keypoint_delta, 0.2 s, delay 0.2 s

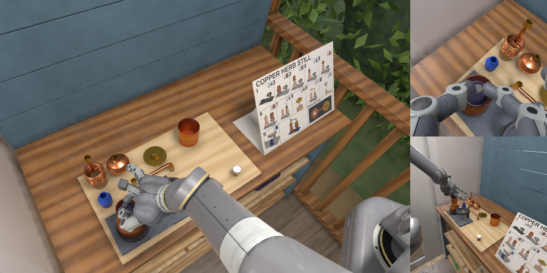R -149 741 297, -63 75 20, 23 -7 97, 7, tips 0 -16 175, 30 97 176, 0 15 178, -30 95 176. Base. Camera 940, 6 81 58, 100 -7 0

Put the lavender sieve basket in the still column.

R500501500500501496502500504t500498500i500500500m500501500r500501499 B500500500
